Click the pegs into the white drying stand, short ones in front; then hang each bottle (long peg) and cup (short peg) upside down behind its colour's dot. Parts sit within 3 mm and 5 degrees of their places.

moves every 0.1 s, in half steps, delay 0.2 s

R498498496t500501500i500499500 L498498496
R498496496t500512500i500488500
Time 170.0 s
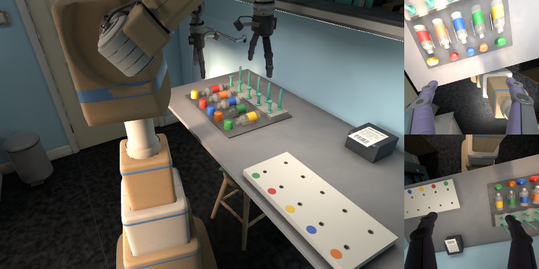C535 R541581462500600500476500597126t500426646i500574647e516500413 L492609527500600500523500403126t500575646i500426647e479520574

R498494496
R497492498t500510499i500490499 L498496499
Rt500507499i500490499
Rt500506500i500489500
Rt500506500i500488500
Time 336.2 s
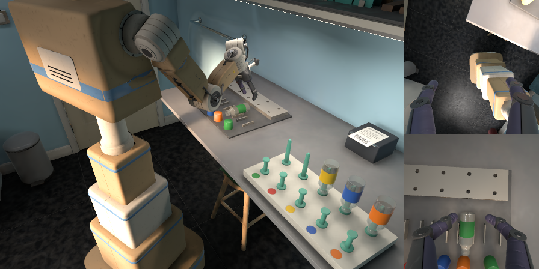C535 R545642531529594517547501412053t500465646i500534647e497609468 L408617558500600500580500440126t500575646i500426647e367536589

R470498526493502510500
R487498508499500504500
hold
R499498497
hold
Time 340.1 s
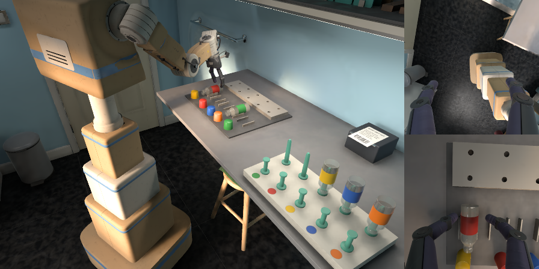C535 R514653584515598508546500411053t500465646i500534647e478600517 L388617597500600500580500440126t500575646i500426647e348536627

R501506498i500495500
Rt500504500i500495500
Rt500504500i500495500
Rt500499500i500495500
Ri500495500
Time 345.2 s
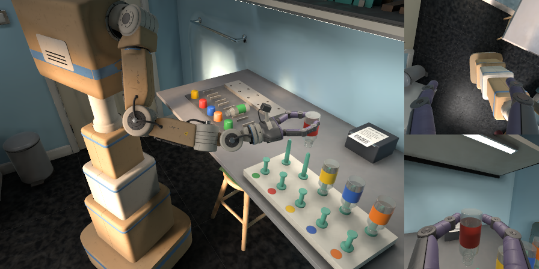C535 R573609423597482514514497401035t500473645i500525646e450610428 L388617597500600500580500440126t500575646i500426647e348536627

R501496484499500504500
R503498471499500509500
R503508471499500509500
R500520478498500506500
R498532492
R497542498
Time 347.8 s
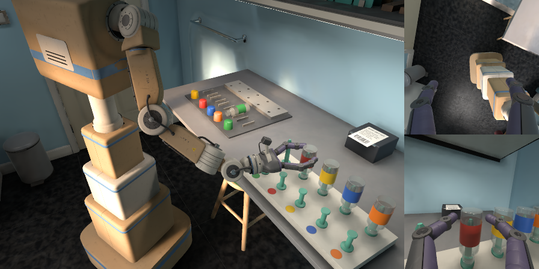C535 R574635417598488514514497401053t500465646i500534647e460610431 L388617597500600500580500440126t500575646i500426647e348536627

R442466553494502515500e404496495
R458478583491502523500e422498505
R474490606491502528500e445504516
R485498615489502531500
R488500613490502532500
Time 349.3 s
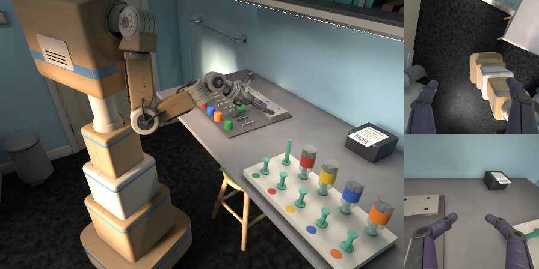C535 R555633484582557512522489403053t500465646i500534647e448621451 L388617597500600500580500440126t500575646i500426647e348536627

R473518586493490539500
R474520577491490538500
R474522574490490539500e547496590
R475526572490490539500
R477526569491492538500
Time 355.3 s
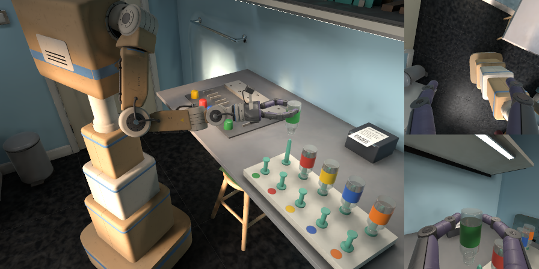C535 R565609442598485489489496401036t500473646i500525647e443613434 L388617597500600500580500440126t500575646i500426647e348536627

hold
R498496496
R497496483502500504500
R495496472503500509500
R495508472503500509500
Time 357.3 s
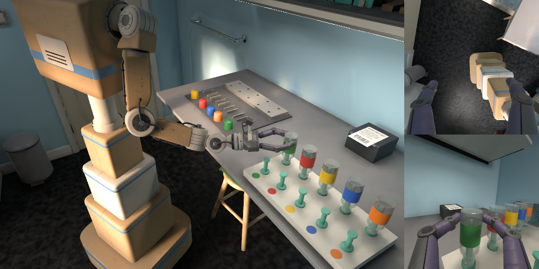C535 R565635436599488488488498401036t500473646i500526647e445617440 L388617597500600500580500440126t500575646i500426647e348536627

Rt500492500i500508500
Rt500495500
Ri500504500
hold
hold
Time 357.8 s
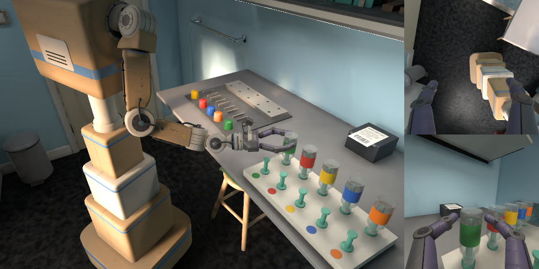C535 R565635435599489488488498401052t500465646i500533647e445617440 L388617597500600500580500440126t500575646i500426647e348536627

R497496501
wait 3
R480486501
R461474507501500503500e462488481
R444472532499494509500
R440478560495488514500i500499500
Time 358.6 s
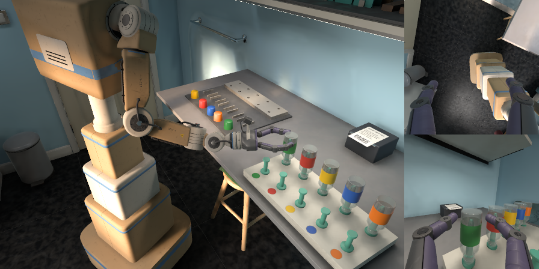C535 R562634436599489488488498401053t500465646i500535647e444616440 L388617597500600500580500440126t500575646i500426647e348536627

R445490584495482518500t500504500i500494499
R454502599494480523500t500503500i500497500
R459508607494478527500t500505500i500493499
R462510605492476526500t500501500i500501500
R461510604492476526500i500501500
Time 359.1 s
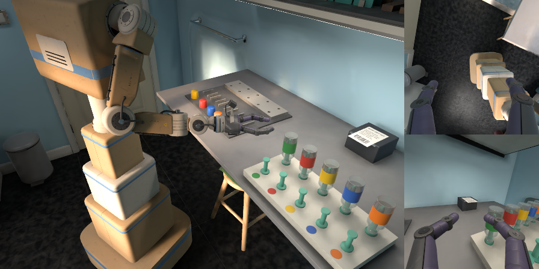C535 R550632456600506500501493400047t500468646i500531646e430612436 L388617597500600500580500440126t500575646i500426647e348536627

R461510607494476527500t500499500e502502504
R462510605494478527500e510508510
R464510606494478527500e514516519
R464510606494478527500e516522533
R463510608493476529500e518526544
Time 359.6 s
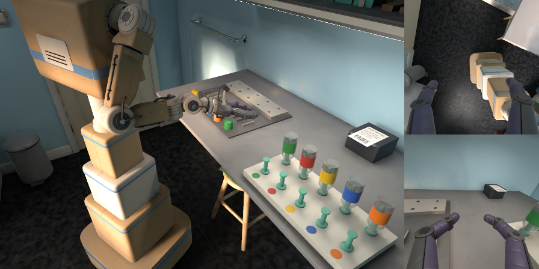C535 R541635481595528517521490403046t500468646i500531646e428612437 L388617597500600500580500440126t500575646i500426647e348536627

R464510606494476527500e522528553
R463510608494476527500e525532566
R464510606493478529500e525532580
R465510605493478529500
R465510602494478527500
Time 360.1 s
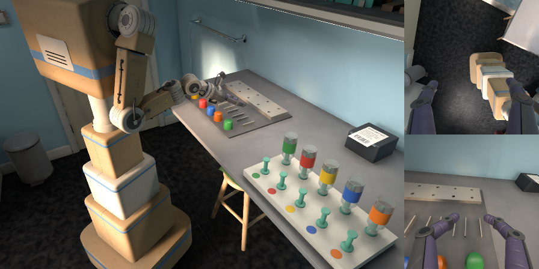C535 R532639510580550532542492409046t500468646i500531646e433619450 L388617597500600500580500440126t500575646i500426647e348536627

R466510596495480525500
R474506577495484521500
R481504553497488515500
R490502525
hold
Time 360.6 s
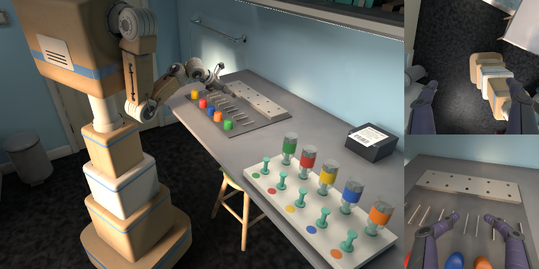C535 R524643537559569542559499419046t500468646i500531646e440623473 L388617597500600500580500440126t500575646i500426647e348536627

hold
R499496497
hold
hold
hold
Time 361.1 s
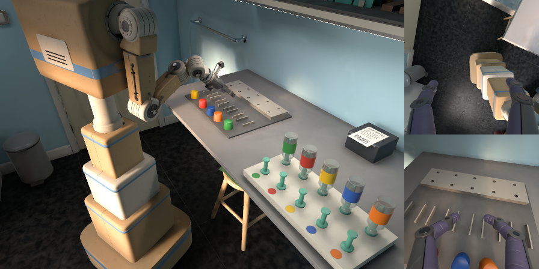C535 R523643539557570543560500420046t500468646i500531646e442623476 L388617597500600500580500440126t500575646i500426647e348536627

R499498497
B497499500
B487494500
B474488500
R498496489500500500500 B461482500
B450478500
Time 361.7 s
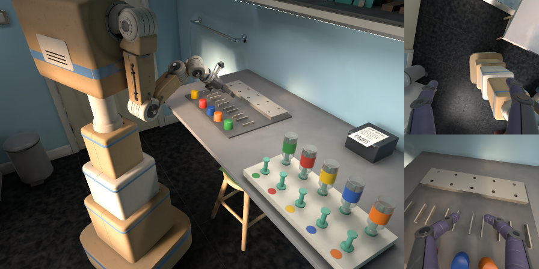C535 R522643538557571543560500420046t500468646i500531646e441623474 L388617596500600500580500440126t500575646i500426647e347536625

R500498493 B445475500
B445475500
B447476500
B455480500
B465484500
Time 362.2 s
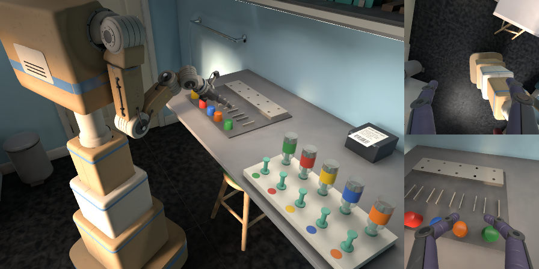C535 R517643513557570543560500420046t500468646i500531646e436624447 L382617571500600500580500439126t500575646i500426647e342536599

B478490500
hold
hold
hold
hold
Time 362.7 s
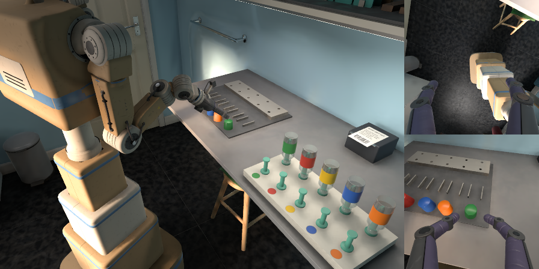C535 R513643493557570543560500420046t500468646i500531646e433624431 L378617551500600501580500440126t500575646i500426647e338536582

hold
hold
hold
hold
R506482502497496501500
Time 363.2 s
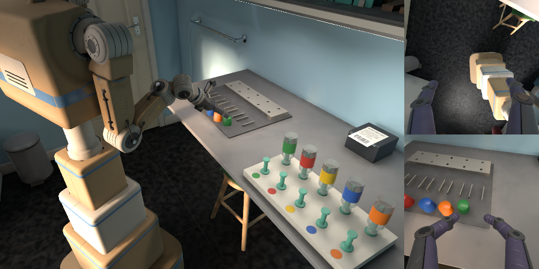C535 R513643494557571542560500420046t500468646i500531646e432624431 L378617552500600500580500440126t500575646i500426647e338536582

R513462506496490502500e601500494
R518446510495482504500e665488467
R522442507491478506500e667472464
R519440501490474508500e618470490
R513438499491468506500e562480523
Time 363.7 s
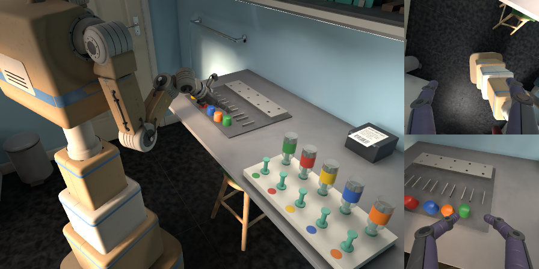C535 R515637496553572545565499424046t500468646i500531646e450623428 L378617552500600500580500440126t500575646i500426647e338536582

R500450493495464504500
R487472487499462502500
R481500482503462502500
R481526482504464501500e439512555
R494546491506466499500e431506584
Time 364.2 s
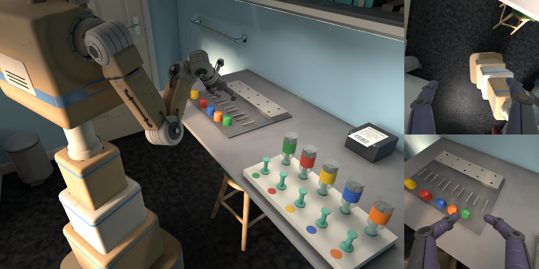C535 R517625495537576553584498445046t500468646i500531646e465619430 L378617552500600500580500440126t500575646i500426647e338536582

R507568504506466499500e440488614
R518580520506468499500e466468625 L498498499
R523582527504470498500e497454614
R521572526504474498500
R516552518501482498500
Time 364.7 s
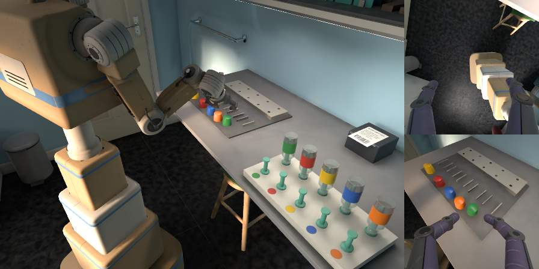C535 R516638495518572566596501473046t500468646i500531646e451618453 L378617552500600500580500440126t500575646i500426647e338536582

R508532510501490498500
R502512504
R500500500498500499500
hold
R499496497
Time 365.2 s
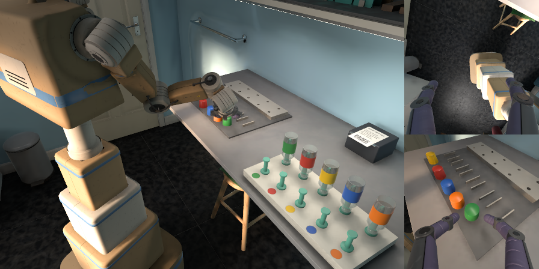C535 R519651500509570571599500488046t500468646i500531646e455610467 L378617552500600500580500440126t500575646i500426647e338536582

R501504503
R503518514
R505528525
R503532528
R499526523t500505500i500495500e520458538
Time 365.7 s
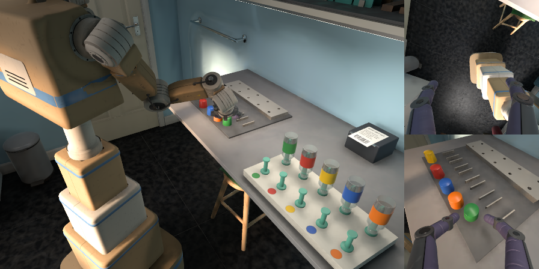C535 R520652501509571570599500487046t500468646i500531646e456608470 L378617552500600500580500440126t500575646i500426647e338536582

R497512512e516474523
Rt500505500
Rt500505500i500496500
R499496497t500505500i500496500
Rt500505500i500496500
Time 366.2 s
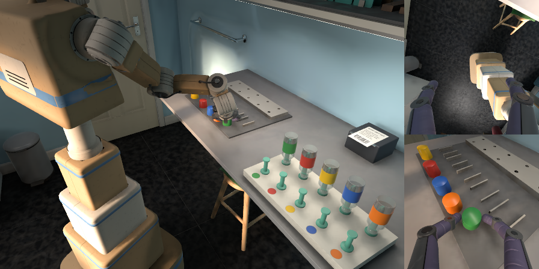C535 R520659507509570570599500487037t500473646i500527646e459601477 L378617552500600500580500440126t500575646i500426647e338536582

Rt500502499i500497499
Rt500505498i500492498
Rt500508497i500486496
R501496496t500509497
Rt500509497i500486496
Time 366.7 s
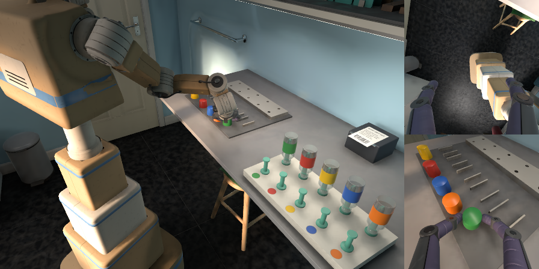C535 R520659507509571570599500487033t500476646i500525646e459601477 L378617552500600500580500440126t500575646i500426647e338536582

hold
hold
R501476496
R504454493500502500500
R514430483500508500500e490540457
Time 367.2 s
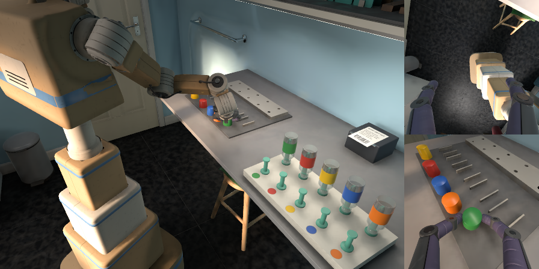C535 R521658506509571570599500487031t500477645i500524646e459601477 L378617552500600500580500440126t500575646i500426647e338536582

R526418472500516500500e497540452
R542438456500526500500e510520468
R561468442502534501500e522496496
R572496433502540501500e529474522
R572510433500542500500e535462534
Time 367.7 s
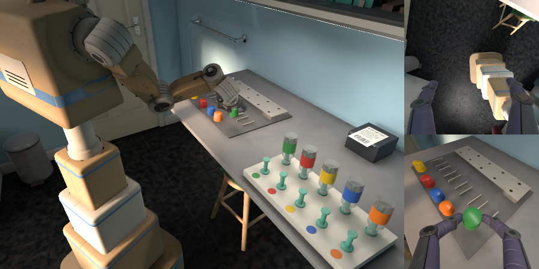C535 R528644500518571568597500474031t500477645i500524646e458609467 L378617552500600500580500440126t500575646i500426647e338536582

R563510432500542500500
R556502432497540501500
R550486430496540502500
R547472428496542502500
R541460426498542503500e513518470
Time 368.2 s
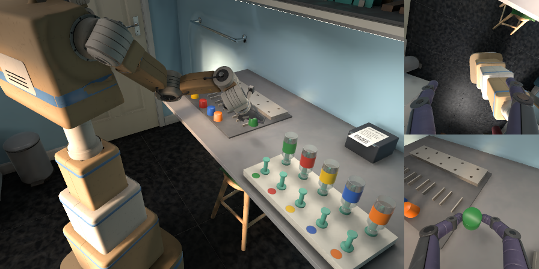C535 R545645482540571558582501442031t500477645i500524646e466602472 L378617552500600500580500440126t500575646i500426647e338536582

R533454426498540503500e505540443
R522454421496540502500e502550426
R512460421497540501500e498544424
R500472418500540500500e487540431
R492482412501540498500e476536440
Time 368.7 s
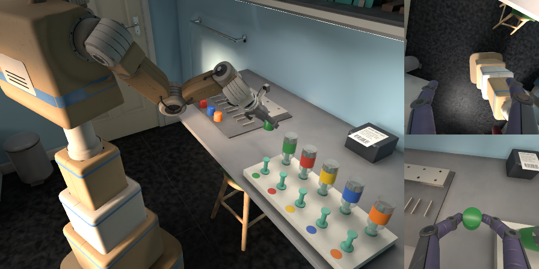C535 R555636462556574538555501417031t500477645i500524646e470608461 L378617552500600500580500440126t500575646i500426647e338536582

R479494406501538496500e463528463
R471504403501538496500e456518494
R466510404502538494500e459502532
R466512412500536493500
R471514429499530494500
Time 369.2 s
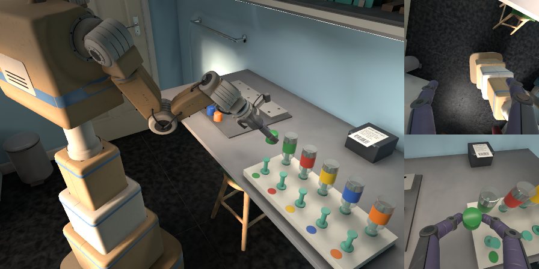C535 R551634439566573517524501403031t500477645i500524646e462617447 L378617552500600500580500440126t500575646i500426647e338536582

R478512451498522499500
R486508474
hold
hold
R500498500
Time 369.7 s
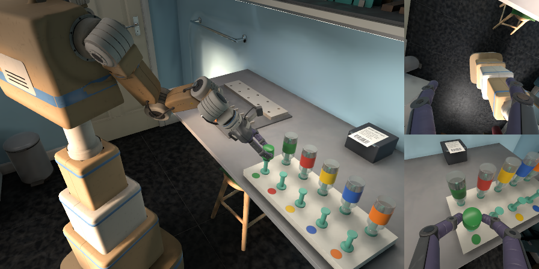C535 R545637425571571504505500400031t500477645i500524646e459613460 L378617552500600500580500440126t500575646i500426647e338536582

hold
hold
hold
R497498501
hold
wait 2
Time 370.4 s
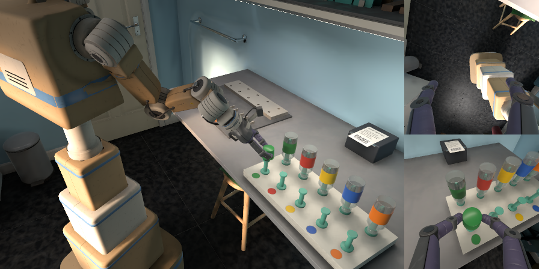C535 R546637425571571504505500400031t500477645i500524646e459613461 L378617552500600500580500440126t500575646i500426647e338536582

R500506493498502499500
R497520493e525430587
R496534502e531414593
R496540507500498500500
R496536502
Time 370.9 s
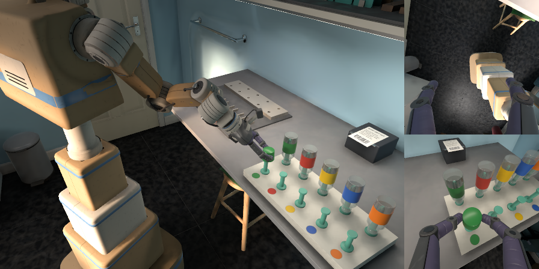C535 R546638424571571503504499400031t500477645i500524646e462606469 L378617552500600500580500440126t500575646i500426647e338536582

R496528499
R497516498
R498506499t500506499i500489497
Rt500502499i500496499
Rt500499500i500501500
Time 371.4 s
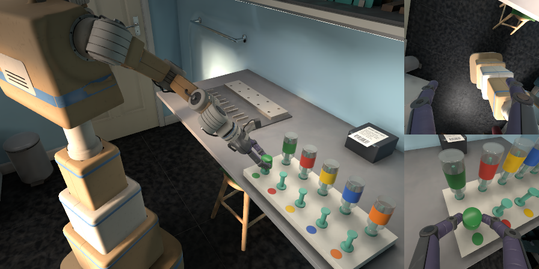C535 R545647425571571503505500400031t500477645i500524646e467595478 L378617552500600500580500440126t500575646i500426647e338536582

Rt500497500i500503500
Rt500495500i500505500
Rt500493500i500507500
Ri500505500
Ri500502500
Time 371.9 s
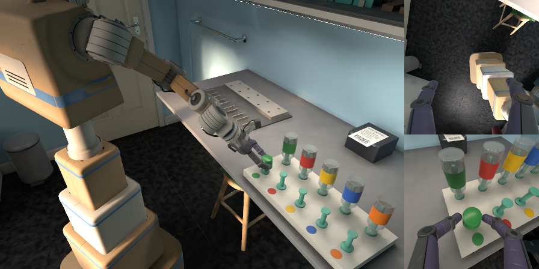C535 R545648425571571503505499400039t500472646i500528646e467595478 L378617552500600500580500440126t500575646i500426647e338536582

hold
hold
R498498496
hold
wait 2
R482482498
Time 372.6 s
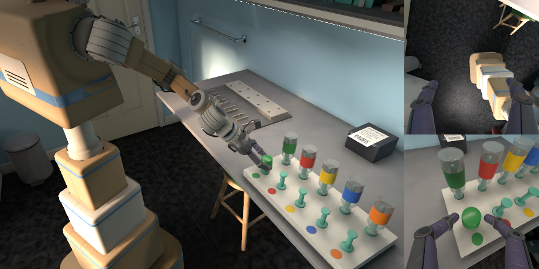C535 R545648425571570503505499400047t500468646i500532646e468595478 L378617552500600500580500440126t500575646i500426647e338536582

R472466498500498500500
R481454506501488498500
R504454519501474498500
R523460530501462498500
R533468537501458498500
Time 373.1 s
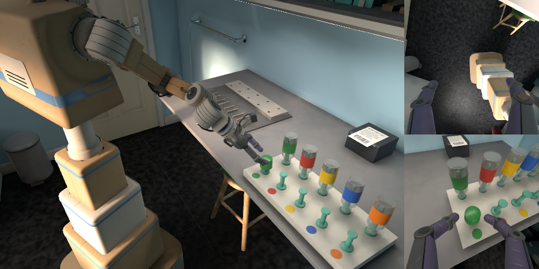C535 R542641426571570507510499401047t500468646i500532646e463599477 L378617552500600500580500440126t500575646i500426647e338536582

R533468551503458499500
R520466570500460500500
R499462587499464502500
R480460600498470503500
R467462606497476505500
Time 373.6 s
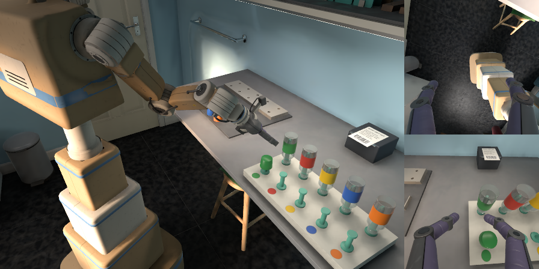C535 R549633440564570531544499410047t500468646i500531646e463610463 L378617552500600500580500440126t500575646i500426647e338536582

R459466607497482505500
R454470604497486505500
R449476603498488503500
R444484604498486503500
R443492602501486503500
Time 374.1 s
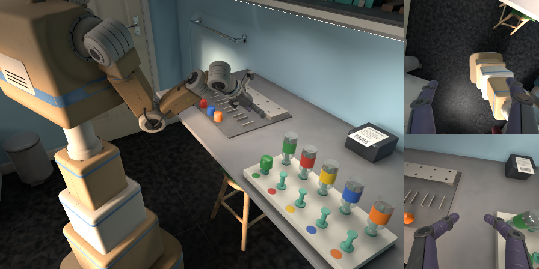C535 R540625467554575537559498419047t500468646i500531646e453618451 L378617552500600500580500440126t500575646i500426647e338536582

R440500599503486502500
R437508600504486501500
R436518597503486499500
R437524593503486499500
R435530592506486499500
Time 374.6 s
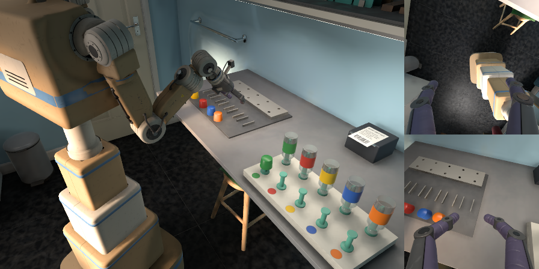C535 R525627494548577542568498426047t500468646i500531646e451622441 L378617552500600500580500440126t500575646i500426647e338536582

R434536590507486497500
R433540588507486497500
R433544588508486498500
R434544586509486497500
R433544585509486497500
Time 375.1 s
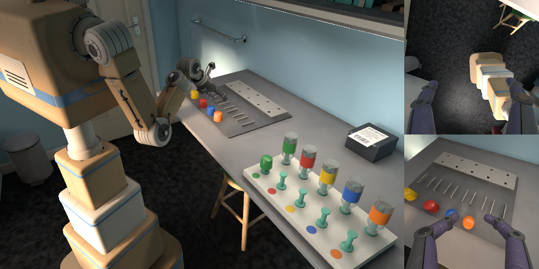C535 R509637517544575549576498435047t500468646i500531646e456622433 L378617552500600500580500440126t500575646i500426647e338536582

R435544582507486497500
R438540577507488497500
R453530562507490497500
R466518542506492499500
R483506522
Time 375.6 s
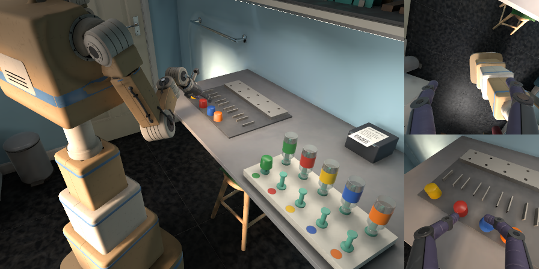C535 R493649537540572557582499443047t500468646i500531646e460620438 L378617552500600500580500440126t500575646i500426647e338536582

hold
hold
hold
hold
hold
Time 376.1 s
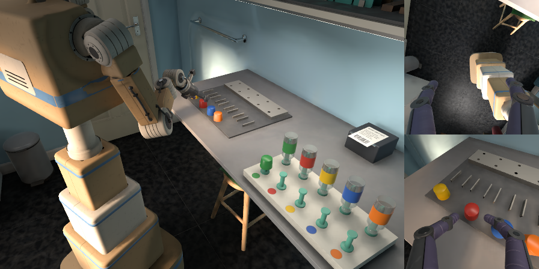C535 R490651542539571559584500445047t500468646i500531646e457620441 L378617552500600500580500440126t500575646i500426647e338536582

hold
hold
R501498498
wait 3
R504510508
R510526517
R514532522e499496523
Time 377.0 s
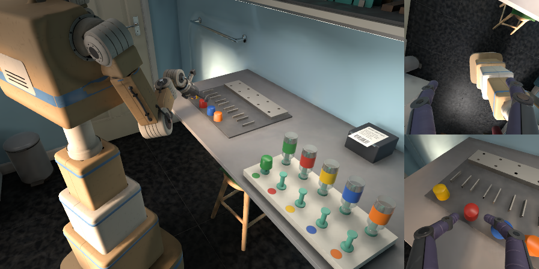C535 R491651542539571559584500445047t500468646i500531646e457620441 L378617552500600500580500440126t500575646i500426647e338536582

R515528520t500504500i500495500
R509518511
R502506504t500504500i500495500
Rt500504500i500495500
Rt500504500i500495500
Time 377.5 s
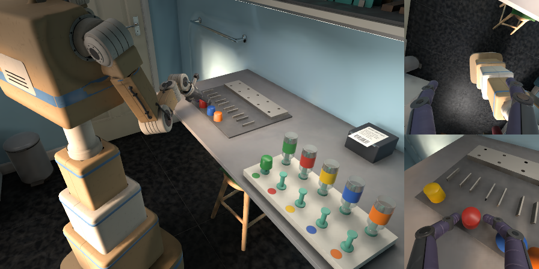C535 R494658547539571559584500445041t500471646i500528646e457619446 L378617552500600500580500440126t500575646i500426647e338536582

Rt500504500i500495500
Rt500501500i500498500
R502494497t500504499i500493498
R504478491t500507498i500488496
R508460481500502500500t500509497i500486495
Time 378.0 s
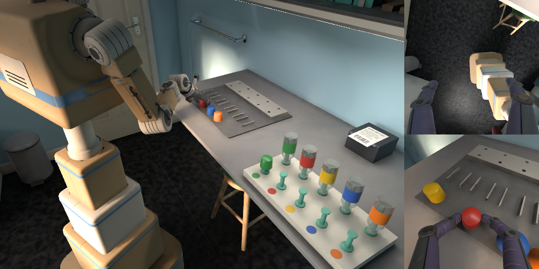C535 R494659547539571559584500445034t500474646i500524647e457619446 L378617552500600500580500440126t500575646i500426647e338536582

R521446459499508502500t500510497
R535438437498512503500
R547442421498516503500
R552450412498518503500i500487497
R555458405498518503500
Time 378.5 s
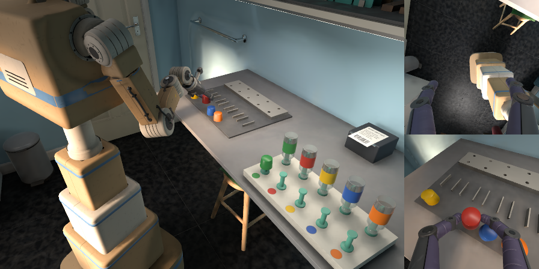C535 R498649540540572557581501442031t500475646i500523646e458620441 L378617552500600500580500440126t500575646i500426647e338536582

R555462402497518505500
R555464402497520505500
R555468402498520503500
R553470401499520502500
R551472399497520501500
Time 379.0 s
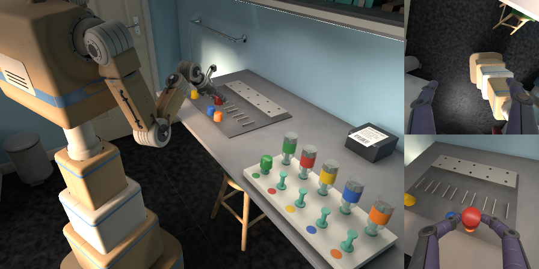C535 R513637513546574548570503428031t500475646i500523646e456622432 L378617552500600500580500440126t500575646i500426647e338536582

R550472398497522501500
R549474396497522501500e489502502
R549476393497522501500
R548478394498522499500
R546478393498524499500
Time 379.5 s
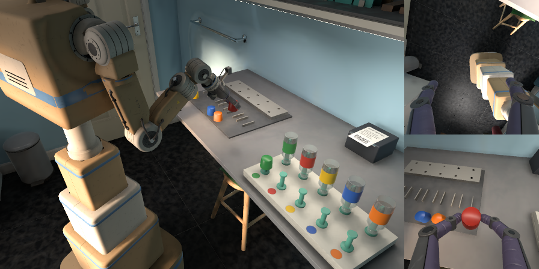C535 R525631487553575539557503418031t500475646i500523646e448623432 L378617552500600500580500440126t500575646i500426647e338536582

R545482391498524499500
R545486388498524496500
R542492388498524496500
R542498388498526496500
R542504388499526497500
